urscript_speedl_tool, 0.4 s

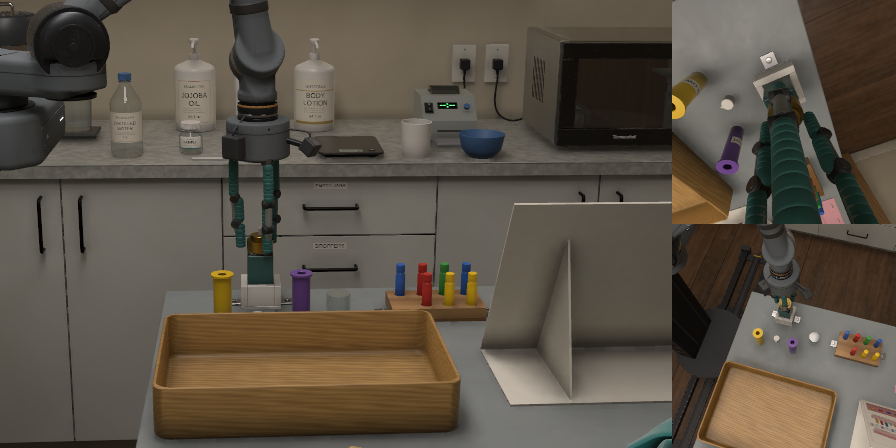R -117 519 1739, 1 100 0, -42 0 91, 47. Camera 629, 0 27 96, 100 -1 0

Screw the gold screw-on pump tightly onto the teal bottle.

speedl(in_tool([0.000, 0.001, 0.000, 0.00, 0.02, -0.48]), a=5)
rq_move(154)
